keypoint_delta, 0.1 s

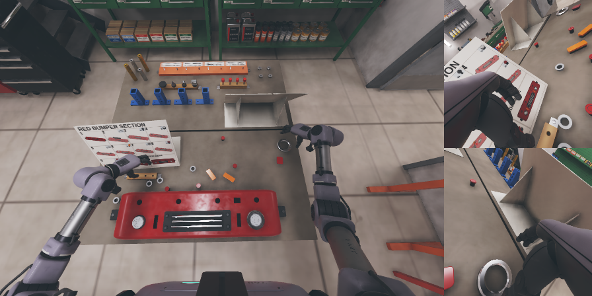R 381 773 355, -2 100 2, -59 -2 80, 96, tips 15 -9 124, 26 103 125, 5 104 126, -11 40 66, -27 37 60. L -391 732 174, 2 100 2, -57 3 -82, 64, tips 15 -8 124, 24 -86 125, 5 -86 126, -11 -40 66, -27 -37 59. Base. Head 0 69. Camera 875, 0 93 36, 100 0 0

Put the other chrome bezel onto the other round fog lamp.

R499512499502500502502500502t500500501i500500499m500500500r500499499l500500500 L500500500497500497502500504t500500500i500500500m500500500r500500500l500500500 B500500500
